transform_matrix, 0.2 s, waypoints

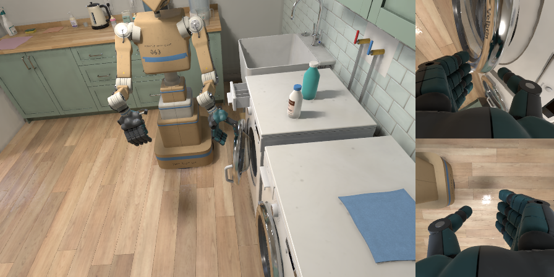R 628 -122 729, -1 28 -96, 100 0 -1, 60, tips 0 -44 181, 43 41 184, 14 41 184, -14 41 184, -43 41 184. L 624 384 671, 25 46 -85, 14 86 50, 64, tips 0 45 180, 43 -44 184, 14 -44 184, -14 -44 184, -43 -44 184. Camera 1801 325 1683, -75 -5 -66, 2 100 -10
right matrix: 0.006 1.000 -0.011 0.628 0.960 -0.002 0.280 -0.122 0.280 -0.012 -0.960 0.729; gripper: 0.060; thumb: 0.000 -0.044 0.181; index: 0.043 0.041 0.184; middle: 0.014 0.041 0.184; ring: -0.014 0.041 0.184; little: -0.043 0.041 0.184
left matrix: -0.959 0.139 0.246 0.624 0.242 0.856 0.457 0.384 -0.147 0.498 -0.855 0.671; gripper: 0.064; thumb: 0.000 0.045 0.180; index: 0.043 -0.044 0.184; middle: 0.014 -0.044 0.184; ring: -0.014 -0.044 0.184; little: -0.043 -0.044 0.184

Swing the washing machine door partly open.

right matrix: 0.005 1.000 -0.011 0.628 0.960 -0.002 0.280 -0.122 0.280 -0.012 -0.960 0.730; gripper: 0.061; thumb: 0.000 -0.045 0.181
left matrix: -0.959 0.139 0.248 0.632 0.243 0.856 0.456 0.418 -0.149 0.498 -0.854 0.664; gripper: 0.081; thumb: 0.000 0.055 0.180; index: 0.043 -0.052 0.184; middle: 0.014 -0.052 0.184; ring: -0.014 -0.052 0.184; little: -0.043 -0.052 0.184
